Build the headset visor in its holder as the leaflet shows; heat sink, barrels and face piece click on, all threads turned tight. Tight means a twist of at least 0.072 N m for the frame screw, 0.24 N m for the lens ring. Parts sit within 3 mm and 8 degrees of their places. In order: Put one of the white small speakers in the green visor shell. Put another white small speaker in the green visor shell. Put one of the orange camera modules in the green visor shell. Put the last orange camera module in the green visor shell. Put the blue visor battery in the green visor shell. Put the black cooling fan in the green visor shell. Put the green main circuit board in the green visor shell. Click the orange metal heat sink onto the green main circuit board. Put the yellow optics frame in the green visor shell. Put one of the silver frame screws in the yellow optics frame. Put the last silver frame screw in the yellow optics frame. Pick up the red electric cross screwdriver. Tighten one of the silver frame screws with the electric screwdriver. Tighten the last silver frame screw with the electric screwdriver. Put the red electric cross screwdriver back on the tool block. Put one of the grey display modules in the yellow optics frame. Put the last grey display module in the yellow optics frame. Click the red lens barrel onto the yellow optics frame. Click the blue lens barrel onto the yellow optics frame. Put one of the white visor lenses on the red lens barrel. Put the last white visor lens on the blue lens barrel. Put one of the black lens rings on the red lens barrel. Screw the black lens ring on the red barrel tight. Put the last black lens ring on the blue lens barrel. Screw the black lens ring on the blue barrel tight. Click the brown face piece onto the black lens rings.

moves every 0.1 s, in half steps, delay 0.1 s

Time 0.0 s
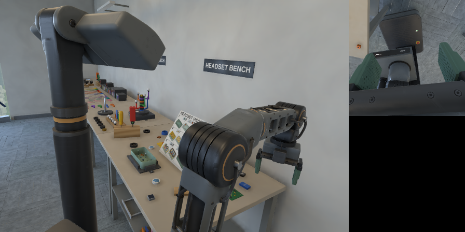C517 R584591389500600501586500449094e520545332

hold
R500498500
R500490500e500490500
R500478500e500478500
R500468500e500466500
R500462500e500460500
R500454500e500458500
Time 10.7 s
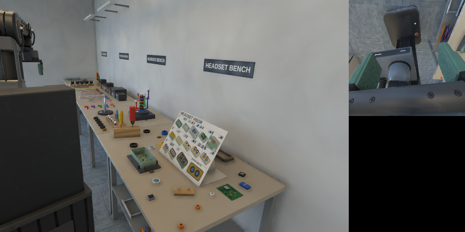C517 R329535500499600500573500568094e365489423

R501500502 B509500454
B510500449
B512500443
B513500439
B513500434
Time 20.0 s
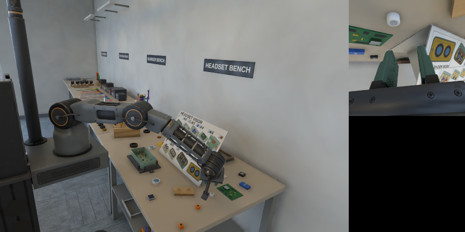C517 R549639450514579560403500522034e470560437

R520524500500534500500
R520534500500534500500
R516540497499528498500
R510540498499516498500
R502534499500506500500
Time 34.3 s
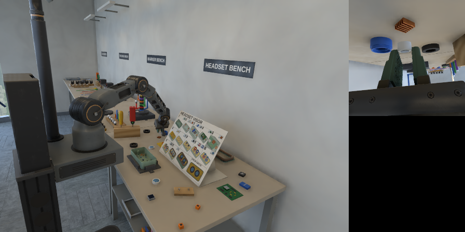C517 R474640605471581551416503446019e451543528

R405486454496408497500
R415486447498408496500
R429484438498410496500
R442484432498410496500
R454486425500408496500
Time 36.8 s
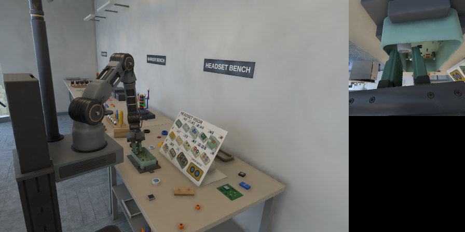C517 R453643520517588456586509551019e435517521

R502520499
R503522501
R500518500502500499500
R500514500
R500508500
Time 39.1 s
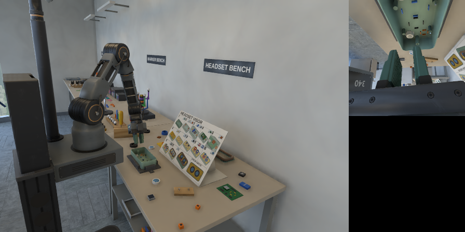C517 R461626512519588456585508552028e433504506

R573500406495500494500
R573506406
R575506405496500495500
R575506405495498494500
R573506406497498493500
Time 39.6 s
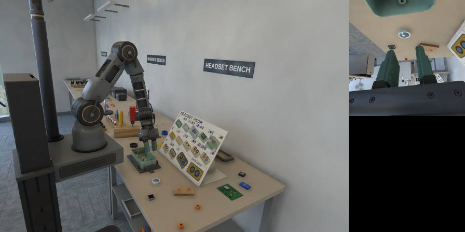C517 R479626489522586453585506552030e443504496

R575506405497500493500
R575506405495500494500
R576506407495498494500
R575506405495498494500
R575506405495500494500
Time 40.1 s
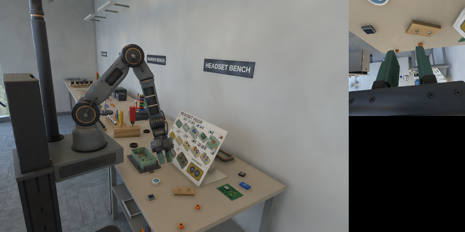C517 R502628460528582450585503552030e457508478

R575506405496500495500
R575506405496498495500
R573506406495498494500
R573506406495500494500
R574508408497500495500
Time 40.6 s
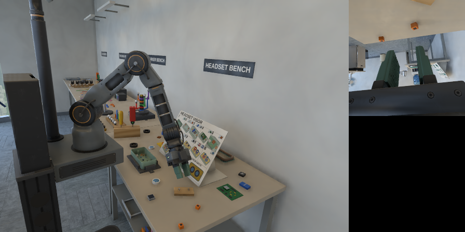C517 R522629435531579447585501552030e466515463

R566518418497498495500
R553528433
R531538463
R510542489497500499500
R502528499
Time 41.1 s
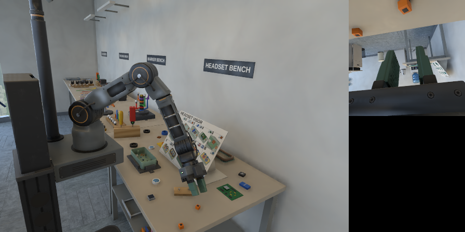C517 R533637420533577446585500553030e473526455

R500510500
R500502500
hold
hold
hold
R499500498502518499500
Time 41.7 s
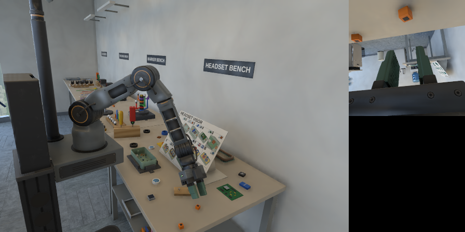C517 R533639421534577446585500553030e474527455

R499500498500538500500
R498500501500550500500
R496500500500558500500
R496500500500560500500
R495502503500560500500
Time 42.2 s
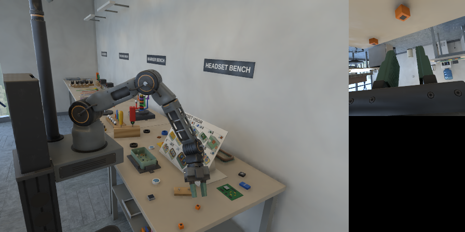C517 R532638420506577436600500508030e478533458

R495500504500560500500
R495500504500560500500
R495500504500560500500
R497500504500558500500
R498500505500550500500
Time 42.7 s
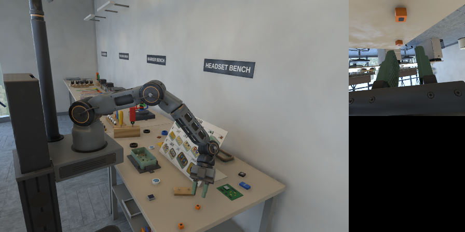C517 R531638422470577444588500453030e482544458

R497500504500538500500
R498500501500520500500
hold
hold
hold
R500518500
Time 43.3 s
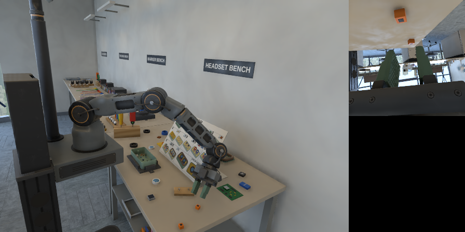C517 R531639422461577450579500438030e483549456

R500536500
R500542500
R500540500
R500536500
R500530500
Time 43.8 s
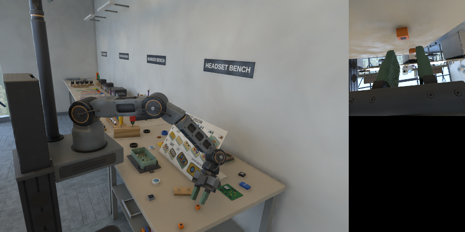C517 R531648422461577450579500438030e485557456

R500516500
hold
hold
R501500502500500500483
hold
R500500500
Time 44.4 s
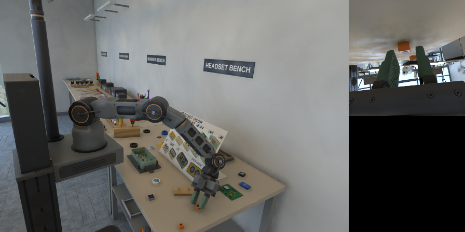C517 R531651422461577450579500439030e485559456

hold
hold
hold
hold
R500500500500500500497
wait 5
R493478510500498500500
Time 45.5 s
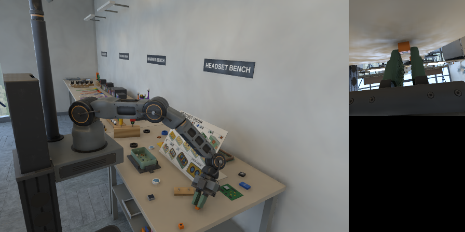C517 R531651422461577450579500439015e485559456

R484460523502492499500
R466462549503482496500
R449476575503474496500
R441480590503470496500
R438480593503468496500
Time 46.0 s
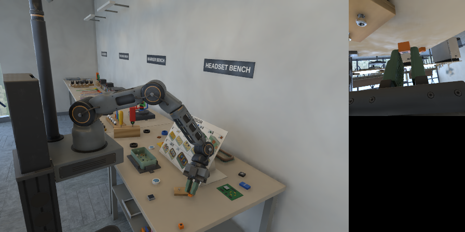C517 R521643438473579445589499454015e480537466

R437480591503468496500
R437482591504470498500
R438482593504470498500
R440482592505468497500
R440482592505468497500
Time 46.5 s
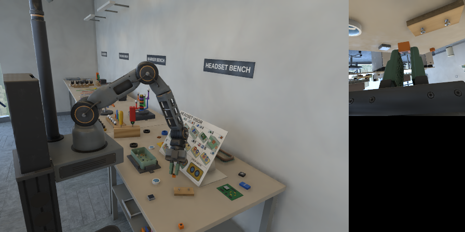C517 R503637463493581442598496483015e469521482

R438482593504470498500
R439482595504470498500
R439482595506470499500
R440482592506468499500
R440482594506468499500
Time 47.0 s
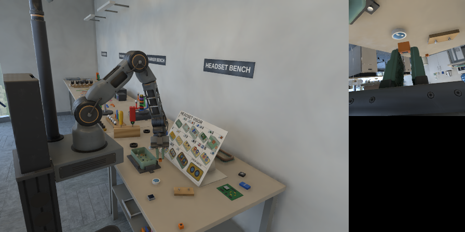C517 R486632489512584447599494513015e453511497

R439482597506470499500
R439482595504470500500
R439482595504468500500
R440486594504470500500
R447508585504474500500
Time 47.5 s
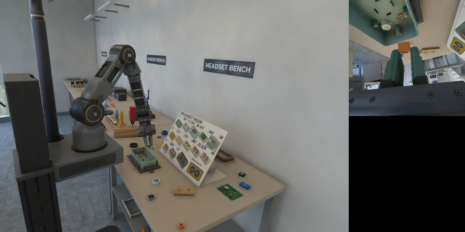C517 R469627514527586456591492541015e436506508

R456530571504478500500
R472548549503484501500
R488556526503492501500
R496552511
R500542504
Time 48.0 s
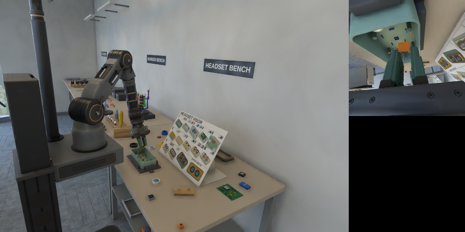C517 R462639525532587461586491551015e434515520

R500524500
R500508500
hold
hold
R500510500
R501518502
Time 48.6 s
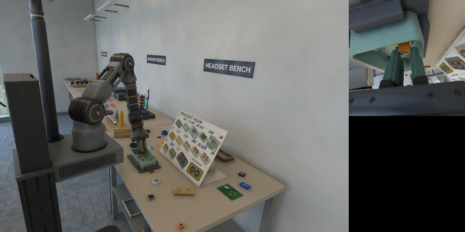C517 R462642526532587462585491551015e435518522

R499522503
R498518501
R500514500
hold
R501504497
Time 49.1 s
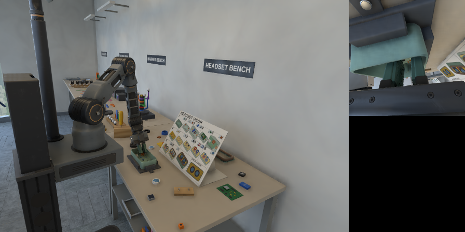C517 R462647526532587462586491551015e436522524

hold
R499502498
hold
R499504498
hold
hold
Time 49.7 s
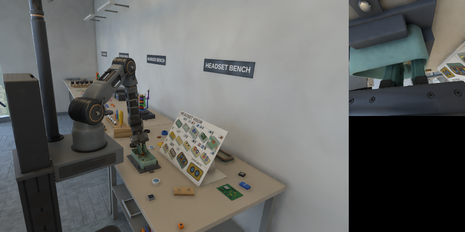C517 R462647526532587462585491551015e436522525

R500492500
R500484500
R500488500
hold
hold
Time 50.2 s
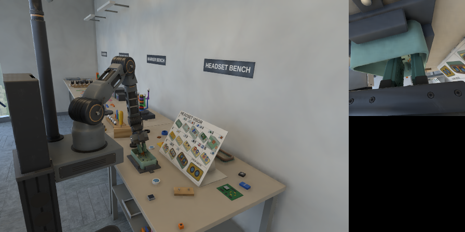C517 R462646525532587462585491551015e435520523

hold
R501504502
R501508502
R501508502
R500506500
R499504498
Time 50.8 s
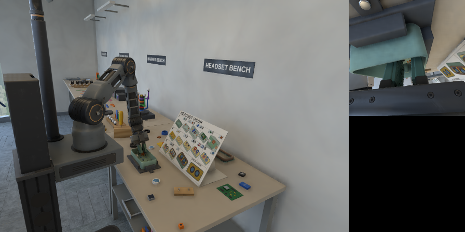C517 R462647526532587462586491551015e436522524

R498502496
hold
R500502500
hold
hold
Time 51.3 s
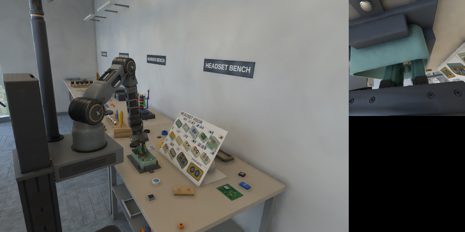C517 R461648526532587462585491551015e436522525

hold
R500500500500500500503
R500498500
hold
hold
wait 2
